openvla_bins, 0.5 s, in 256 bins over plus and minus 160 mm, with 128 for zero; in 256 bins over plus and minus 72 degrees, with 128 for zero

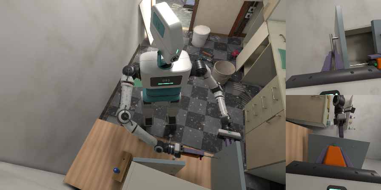R 360 371 922, 98 13 -16, -6 -56 -83, 42. L 512 354 848, -26 65 -72, -97 -18 19, 11. Base. Camera 1187, -6 -56 -83

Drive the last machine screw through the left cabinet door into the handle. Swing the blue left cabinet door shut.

136 125 127 127 128 127 63 117 126 127 125 129 130 0 128 128 128
